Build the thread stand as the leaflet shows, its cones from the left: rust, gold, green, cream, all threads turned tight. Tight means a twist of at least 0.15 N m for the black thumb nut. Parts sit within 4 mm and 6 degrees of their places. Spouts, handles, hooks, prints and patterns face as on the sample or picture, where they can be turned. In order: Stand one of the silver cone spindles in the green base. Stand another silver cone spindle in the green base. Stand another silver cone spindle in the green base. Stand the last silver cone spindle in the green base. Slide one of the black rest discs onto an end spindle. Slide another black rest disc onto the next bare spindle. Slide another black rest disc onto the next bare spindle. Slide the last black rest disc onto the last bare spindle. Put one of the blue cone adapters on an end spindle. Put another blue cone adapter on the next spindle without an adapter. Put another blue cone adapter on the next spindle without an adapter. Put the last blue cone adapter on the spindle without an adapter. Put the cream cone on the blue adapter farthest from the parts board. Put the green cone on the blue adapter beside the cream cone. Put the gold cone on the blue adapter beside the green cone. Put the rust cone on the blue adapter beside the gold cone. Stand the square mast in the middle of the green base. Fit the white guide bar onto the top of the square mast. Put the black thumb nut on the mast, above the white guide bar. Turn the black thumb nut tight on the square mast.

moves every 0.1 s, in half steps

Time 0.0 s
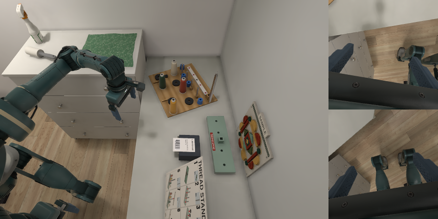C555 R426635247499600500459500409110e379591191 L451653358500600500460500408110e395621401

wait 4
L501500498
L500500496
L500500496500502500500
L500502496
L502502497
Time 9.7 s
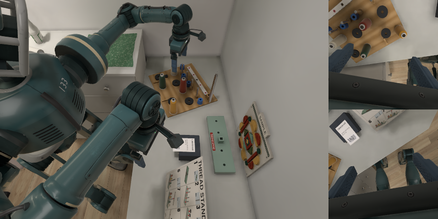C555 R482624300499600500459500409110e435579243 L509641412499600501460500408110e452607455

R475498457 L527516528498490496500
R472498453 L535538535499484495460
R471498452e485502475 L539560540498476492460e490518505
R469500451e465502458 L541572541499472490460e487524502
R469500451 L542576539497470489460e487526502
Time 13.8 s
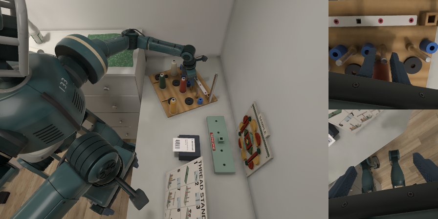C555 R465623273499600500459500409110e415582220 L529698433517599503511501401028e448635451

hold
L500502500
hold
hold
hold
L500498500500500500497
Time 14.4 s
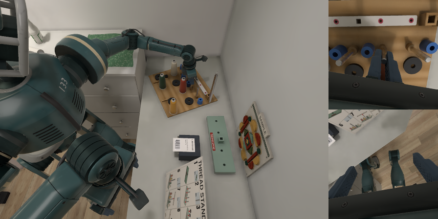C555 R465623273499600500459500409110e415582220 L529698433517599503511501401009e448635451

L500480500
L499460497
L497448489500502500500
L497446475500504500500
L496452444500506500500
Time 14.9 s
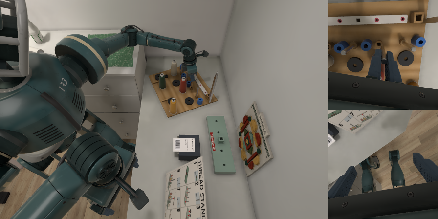C555 R465623273499600500459500409110e415582220 L529688429517599502509501400009e448631452

L497458416500508500500
L498466398500510500500
L502472392499512502500
L506478386499512502500
L509482384500514500500
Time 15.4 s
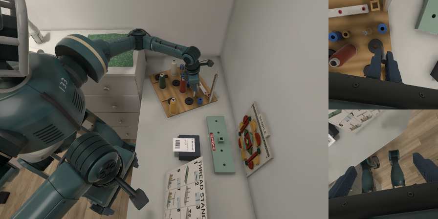C555 R465623273499600500459500409110e415582220 L529680401516599501499501400009e458633446

L515484383500516500500
L519484383498516499500
L523488385498516499500
L524490386498518499500
L527494386500518500500
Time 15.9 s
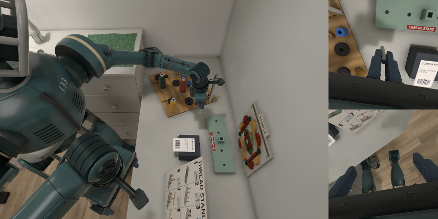C555 R465623273499600500459500409110e415582220 L535677371517599498484501401009e474644425

L529496387500516500500
L532498389500516500500
L537500389498516499500
L539504390498516499500
L542508392498514499500
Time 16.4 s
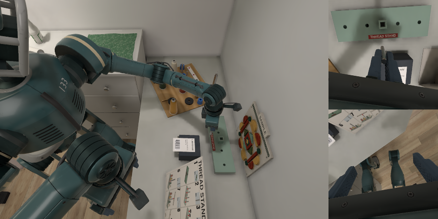C555 R465623273499600500459500409110e415582220 L544677342516599496470501405009e486644399

L547514395498514499500
L550520397500512500500
L547526407500510500500
L544532419498508499500
L532534442498506499500
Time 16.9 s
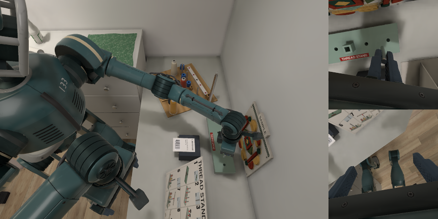C555 R465623273499600500459500409110e415582220 L556683318515599494461501408009e490635371

L521530461499504497500
L510520483
L503508495
hold
hold
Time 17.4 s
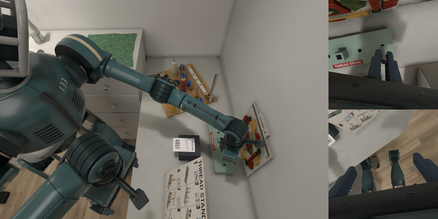C555 R465623273499600500459500409110e415582220 L557687314516599494460501409009e490632363

hold
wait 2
L501500498e508486507
Le512478512
Le511476513
Le510478511
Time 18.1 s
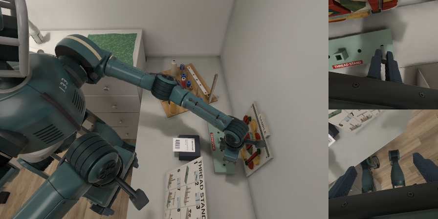C555 R465623273499600500458500409110e415582220 L558687314516599494460501409009e491629365

Le508478510
Le509478505
Le508476507
Le508474507
Le507472504
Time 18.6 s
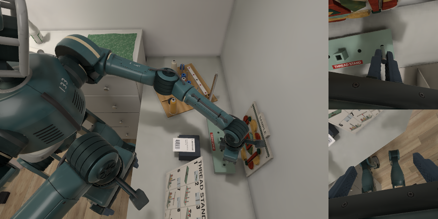C555 R465623273499600500458500409110e415582220 L558687314516599494460501408009e493623367

hold
Le504476498
hold
L500498500
hold
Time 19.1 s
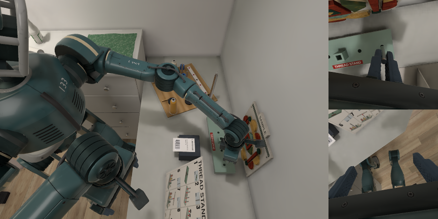C555 R465623273499600500459500409110e415582220 L558687314516599494460501409009e494618367

hold
hold
L500504500
L497508501
L497512501e501498498
L499512502
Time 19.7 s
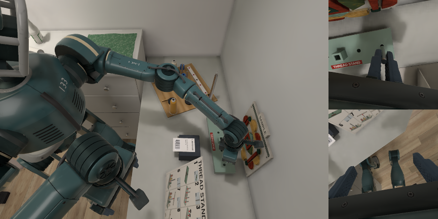C555 R465623273499600500459500409110e415582220 L557688314516599494460501409009e494619367

L498510499
L497512501
L498512499
L500510500499500502500
L498510499
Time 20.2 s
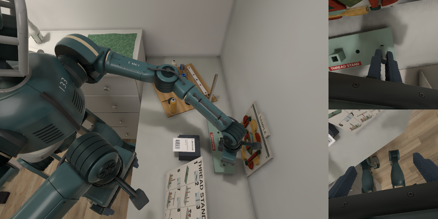C555 R465623273499600500459500409110e415582220 L557691314515599494459501409009e494620366

L497512501
L497512501
L499512502
L500512500
L500512500
